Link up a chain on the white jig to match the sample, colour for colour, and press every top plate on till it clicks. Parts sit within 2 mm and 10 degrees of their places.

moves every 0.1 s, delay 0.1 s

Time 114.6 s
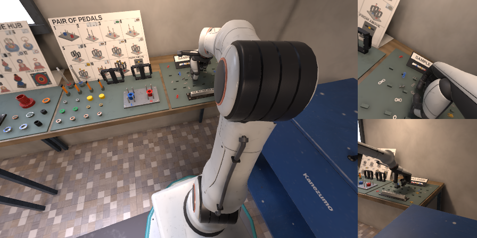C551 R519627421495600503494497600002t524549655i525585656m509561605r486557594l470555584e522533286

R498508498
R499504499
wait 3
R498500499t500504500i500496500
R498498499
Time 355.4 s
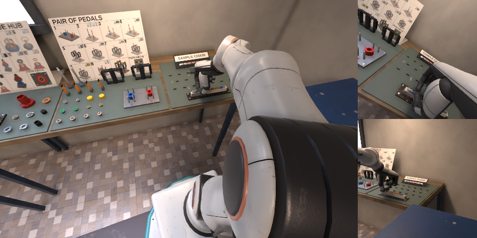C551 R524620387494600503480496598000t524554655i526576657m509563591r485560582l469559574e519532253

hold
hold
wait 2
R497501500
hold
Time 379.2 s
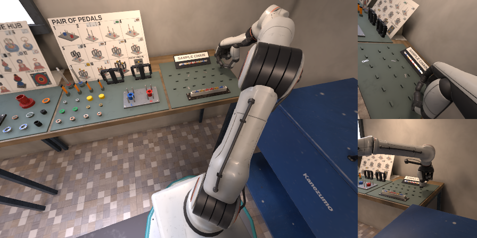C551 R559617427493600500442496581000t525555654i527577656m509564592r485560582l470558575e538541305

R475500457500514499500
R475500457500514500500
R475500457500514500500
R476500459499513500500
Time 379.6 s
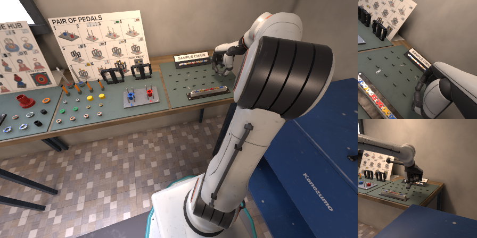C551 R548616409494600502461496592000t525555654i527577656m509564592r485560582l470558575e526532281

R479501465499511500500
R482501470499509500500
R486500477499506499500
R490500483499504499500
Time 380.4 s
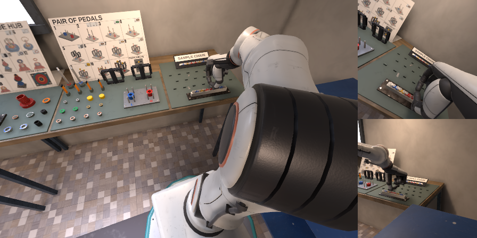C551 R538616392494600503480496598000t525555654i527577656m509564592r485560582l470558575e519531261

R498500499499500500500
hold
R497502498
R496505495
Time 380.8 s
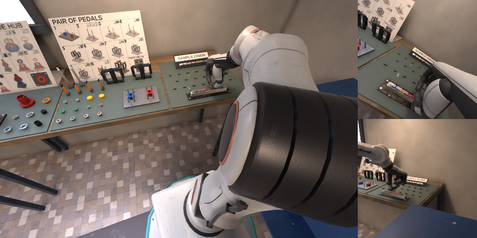C551 R538616392494600502480497598000t525555654i527577656m509564592r485560582l470558575e519531261

R495507493
R495508493
R496508495500501500500
R497507498
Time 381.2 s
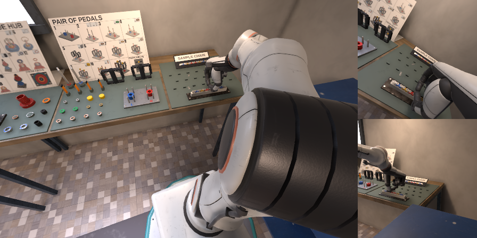C551 R537619389494600502480496598000t525555654i527577656m509564592r485560582l470558575e518532259

R498504499
hold
hold
hold
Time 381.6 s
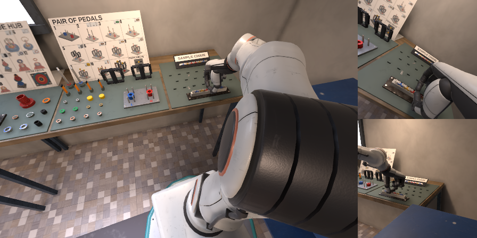C551 R537620389494600502481497598000t525555654i527577656m509564592r485560582l470558575e519532259

hold
R498501500
R498501501
hold
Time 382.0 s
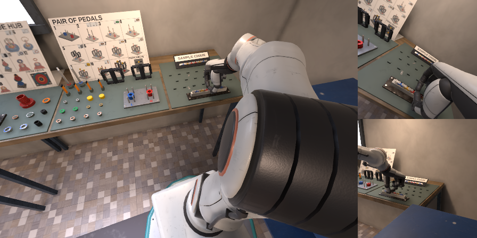C551 R537620389494600502481497598000t525555654i527577656m509564592r485560582l470558575e519531259

hold
hold
Rt500502499i500498499
Rt500499500i500499500l500500501
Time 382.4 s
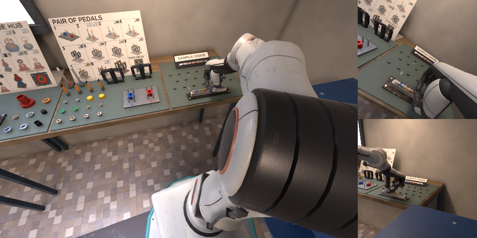C551 R537620389494600502481497598000t525555654i527577656m509564592r485560582l470558575e519531259

Ri500501500l500500501
Rt500498500i500502500l501500500
Rt500496500i499506500m500500503r500499502l501499502
Rt500496500r500498506l500499502
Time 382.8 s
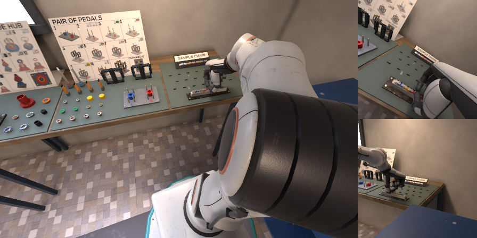C551 R537620389494600502481497598000t524553654i526580656m509564593r486560583l469558575e519531259

Rm500497507r500499505l500499502
Rm500499505r500500505l500500502
Ri500501500r500501504l501500502
Rm500500503r500500503l501500502
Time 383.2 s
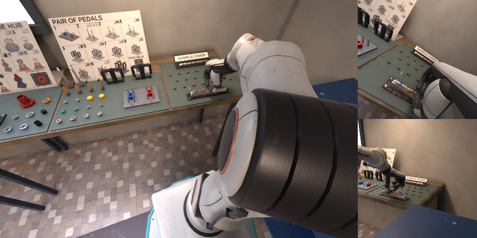C551 R537620389494600502481497598001t524550654i526584657m509562599r486559589l469557579e519531259

R499498499m499500503r500500503l500500502
R500492500m499500503l500500502
R503488502m500500503r500499502l500500502
R507489504m500500503l501500502
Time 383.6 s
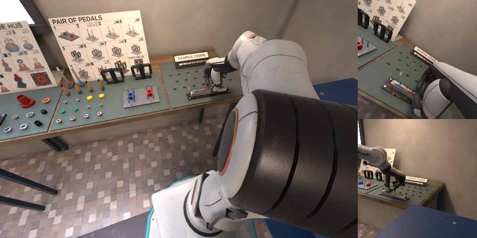C551 R537617390494600503481496598002t524550654i526584657m509562602r486558592l469557581e519531259

R506494504m500500503r500499501l501500502
R502498502
R500500500l500499501
Rl500499501
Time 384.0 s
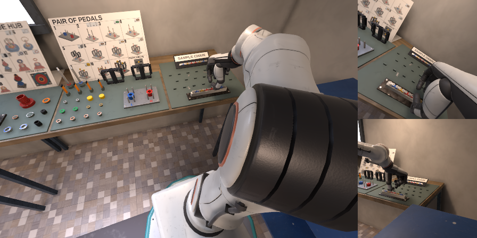C551 R540615391494600502481497598002t524550654i526584657m509561605r486557593l469556584e519531261

hold
R494501501500503499500t500496500i499503500
R485501503500509499500l501500501
R480501504500514500500
R478501504500517500500
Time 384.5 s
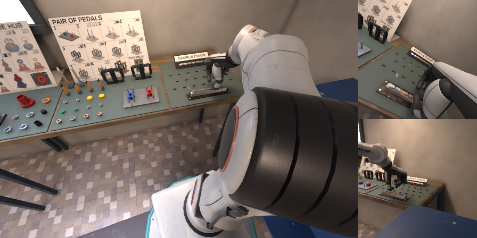C551 R536615392495600503490497599006t524546654i525587657m509562605r486557593l470556584e519532258

R478501505500517500500
R478500505500516499500
R479501505500516499500
R479502504501517500500
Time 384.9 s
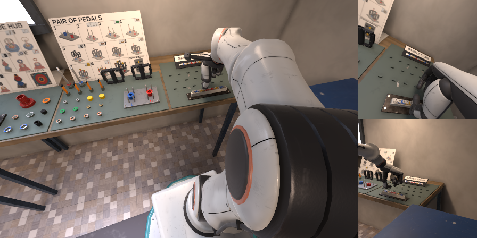C551 R528615395496600503514497599007t524546654i525587657m509562605r486557594l470556585e521532256

R479504504501517500500
R479507505500517500500
R480510505500517500500
R483513504500516500500
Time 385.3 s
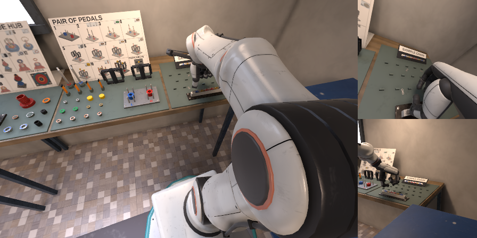C551 R520617397496600505539497592007t524546654i525587657m509562605r486557594l470556585e522531260

R487514503500513499500
R493509501
R497504499500502500500
R499501499
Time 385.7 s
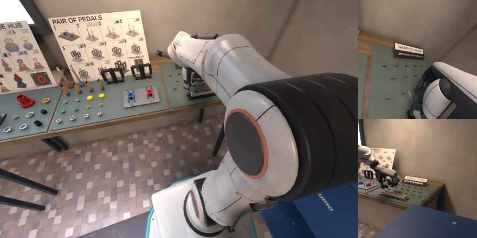C551 R516621398498600506553496585007t524546654i525587657m509562605r486557594l470556585e522531265

hold
R498502500
R496505502
R493508504
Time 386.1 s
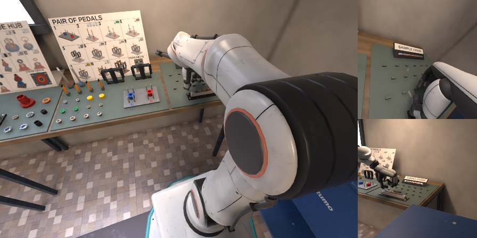C551 R515621399498600506553496585007t524546654i525587657m509562605r486557594l470556585e522531266

R493512504
R494513503
R495513502
R497512501
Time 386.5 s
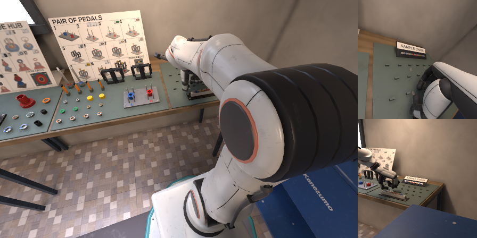C551 R513626401498600506553496585007t524546654i525587657m509562605r486557594l470556585e521531269

R499509499
R499506499
hold
hold
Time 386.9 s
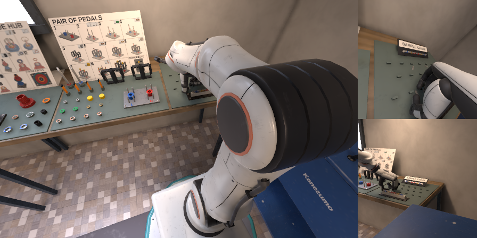C551 R513629401498600506553496585007t524546654i525587656m509562605r486557594l470556585e521531270

Rt500505501i500497500
Rt500506500i500495500
Ri501495500
R499503499t500503500i501495500
Ri500495500
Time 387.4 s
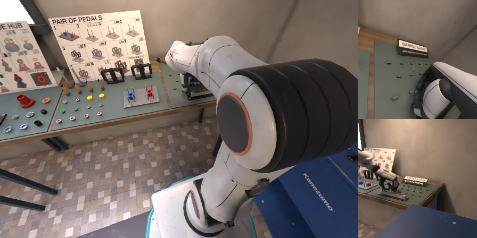C551 R513629401497600506553496585000t524552654i526583656m509561605r486557594l470556585e521531270

Rt500502500i500496500
Rt500503500i500496500
Rt500503500i501496500
Rt500503501i500496501
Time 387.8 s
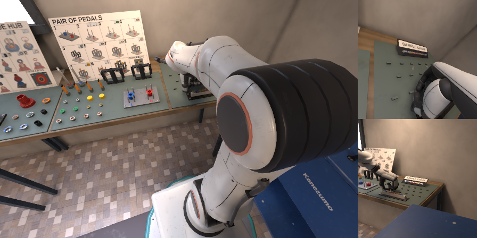C551 R513629401497600506553496585000t524554654i526578656m509561605r486557594l470556585e521531270

Rt500499501i500500501
Rt500501499i500499499m500500499r500500499l500500499
Rt501503498i501497498m500500496r500500496l500500496
Ri500497498m500500495l501500496
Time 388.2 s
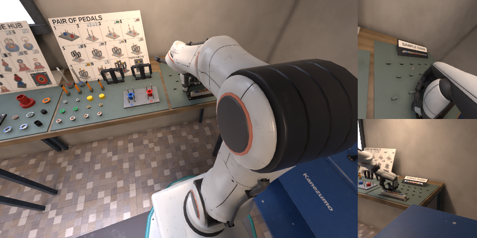C551 R513629401497600506553496585000t524555654i526577656m509561604r486557593l470556584e521531270

Rm500500495r500500496l501501496
Rm500500495r500500496l501501496
Rm500500496r500501496
Rm500500496r500501496l500501497
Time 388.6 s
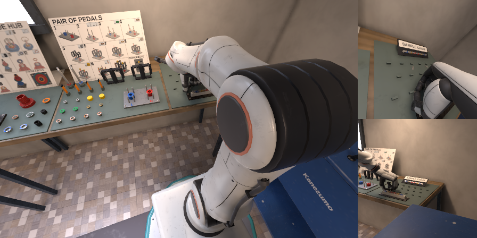C551 R513629401497600506553496585000t524555654i526577656m509562597r486557587l470557578e521531270

Rm500500496r500501496l500501497
hold
Rm500501497r499502498l500501498
R498501499
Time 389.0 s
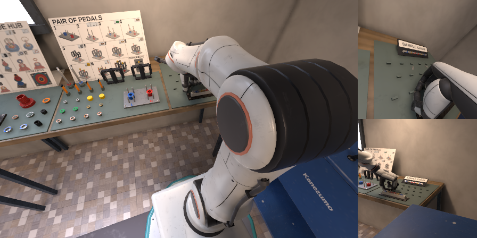C551 R513629401497600506553496585000t524555654i526577656m509562593r486558583l470558575e521531270

R498499499
R498496499
R499493499
R499491499
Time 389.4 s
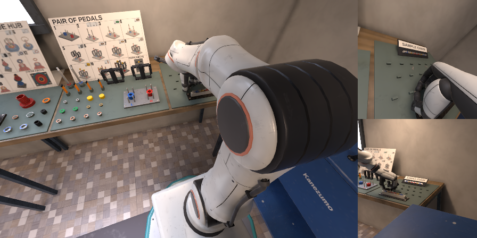C551 R513627401497600506553496585000t524555654i526577656m509563591r485560582l469559574e521531269

R499490499
R499490499
R499492499
R499496499
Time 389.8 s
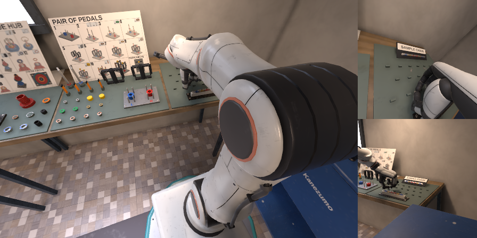C551 R513623401498600506553496585000t524555654i526577656m509563591r485560582l469559574e521531268

hold
hold
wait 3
R499502499
hold
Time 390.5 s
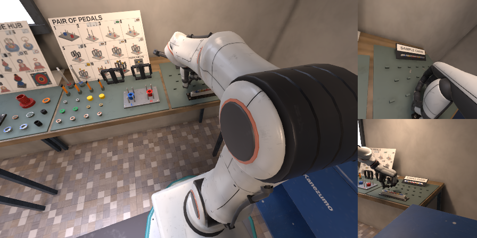C551 R513622401498600506553496585000t524555654i526577656m509563591r485560582l469559574e521531268

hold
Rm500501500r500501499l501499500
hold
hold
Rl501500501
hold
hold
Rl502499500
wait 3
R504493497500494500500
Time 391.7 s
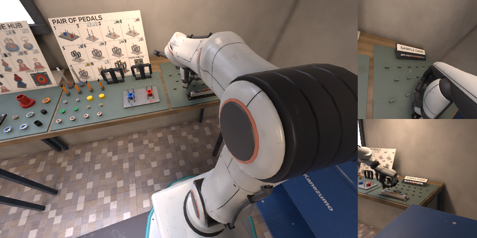C551 R513622401498600506553496585000t524555654i526577656m509563591r486560582l470557574e521531268

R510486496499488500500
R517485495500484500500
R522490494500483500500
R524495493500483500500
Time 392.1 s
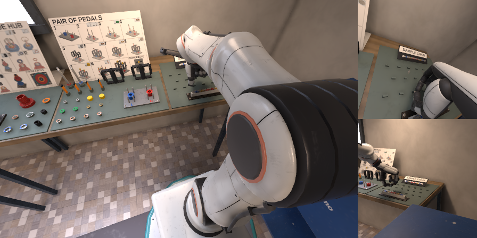C551 R520617399497600504533497594000t524555654i526577656m509563591r486560582l470557574e522531261

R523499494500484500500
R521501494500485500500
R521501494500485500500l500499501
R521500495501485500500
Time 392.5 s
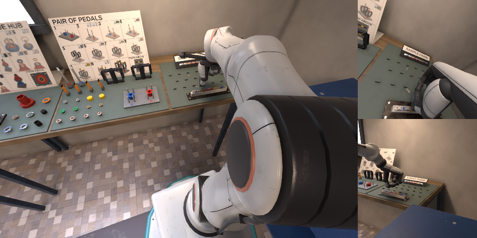C551 R530617397496600503510497599000t525557654i527575655m509563591r486560582l470557575e520531259

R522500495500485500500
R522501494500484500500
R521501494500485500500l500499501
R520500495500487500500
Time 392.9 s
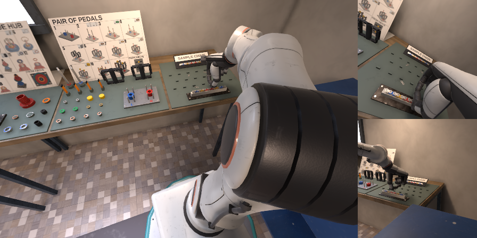C551 R540616394495600503487496599000t525557653i527575655m509563591r486560582l469556575e520531262

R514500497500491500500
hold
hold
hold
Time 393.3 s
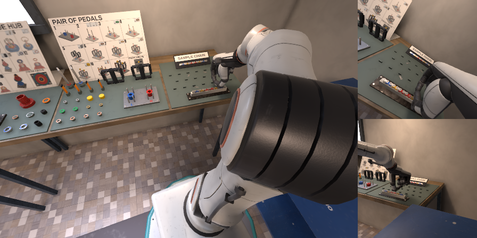C551 R544616394494600503479496598000t525557653i527575655m509563591r486560582l469556576e520531265

hold
R493502500499506500500t499495501i499506501m500499508r500498507l501500506
R487502502499512500500t499491501i498510501
R485501503500515500500i499509501r500499505l501500504
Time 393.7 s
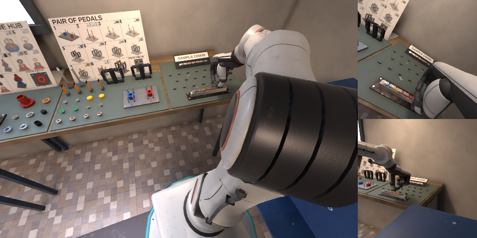C551 R542617394494600502488497599000t524552654i526581656m509562598r486558587l469555580e520531263

R486500503501517499500m500500503r500500503l501500503
R486500502500517499500m499500503r500500503
R485500503500517499500m499500503r500500503l501500502
R485501503500517500500m500500503r500500503l500500502
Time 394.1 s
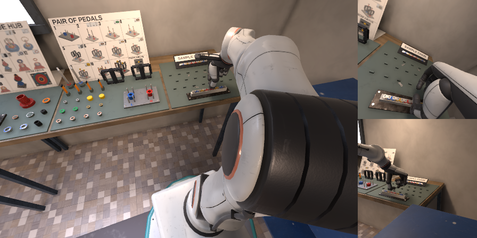C551 R537616396495600504513497599005t524548654i525586657m509562602r486558591l470555583e520531259

R484501503500517500500m500500503r500499502
R485501503500517499500m500500503
R485502503500517499500r500499501
R486504503500517500500
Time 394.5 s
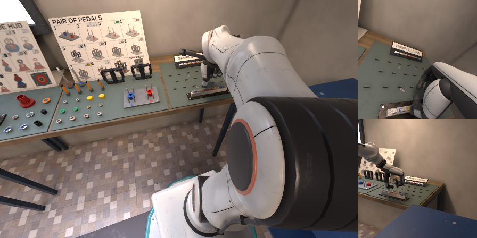C551 R531617398496600505538497592005t524548654i525586657m509562605r486557593l469555585e521531259

R486506503500517500500
R488509502500516499500
R490510502500513499500
R494507501500507500500
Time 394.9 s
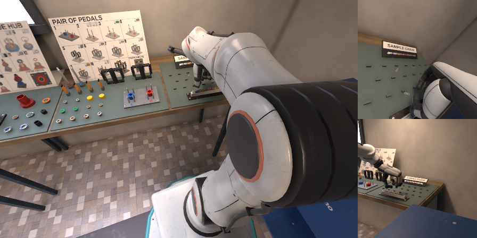C551 R527620399498600506558496581005t524548654i525586657m509562605r486557594l469555585e522531264

R497503500
hold
hold
R496505502
R493510504
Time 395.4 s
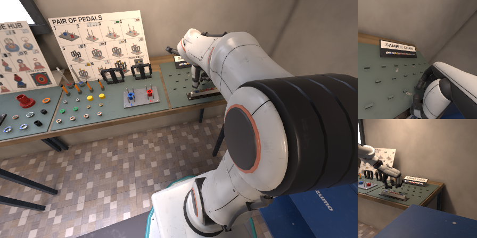C551 R526621400498600506560496580005t524548654i525586657m509562605r486557594l469555585e522531265

R492514505
R493515505
R495515503
R497513501
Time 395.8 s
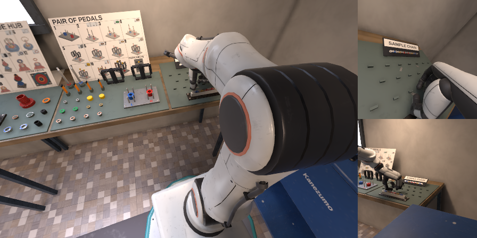C551 R523627402498600506560497580005t524548654i525586657m509562605r486557594l469555585e521531270

R499510500
R499508499
hold
hold
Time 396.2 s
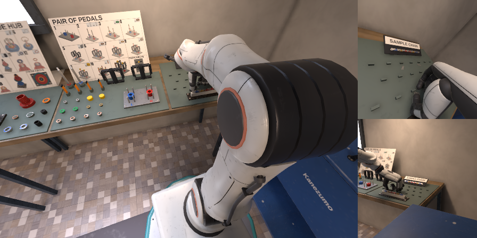C551 R523629402498600506560496580005t524548654i525586656m509562605r486557594l469555585e521531271

Rt501502500i500497500
Rt500504500i500495500
hold
Rt500503501i500496501
Rt500502501i500496501
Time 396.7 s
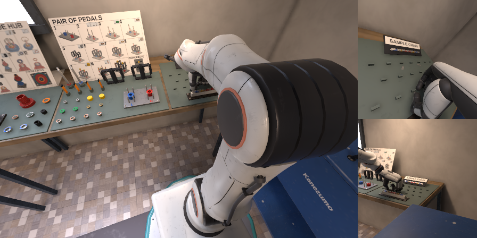C551 R523629402498600506560496580000t524552654i526582656m509562605r486557594l469555585e521531271

Rt500503500i500495500
Rt500504500i501495500
Rt500504500i501495500
Rt500503500
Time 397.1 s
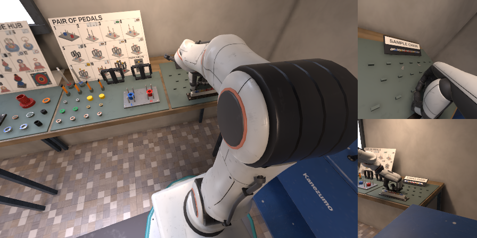C551 R523629402498600506560496580000t524555655i527577657m509562605r486557594l469555585e521531271

Rt500500499i500499499
Rt500502498i500497498m500500497r500500497l501501497
Rm500500495r500500496l501501496
Rt500503499r500500496
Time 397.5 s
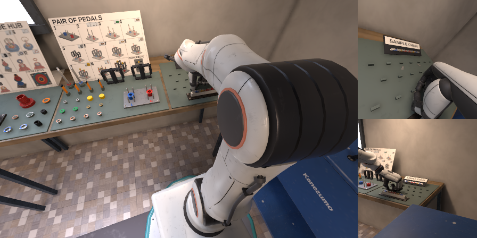C551 R523629402498600506560496580000t524555654i526577656m509562602r486557591l470556582e521531271

Rt501503499m500500495r500500496l501501496
Rm500500496r500500496
Rm500500496r500501496l501501497
Rm500500496r500501496l500501497
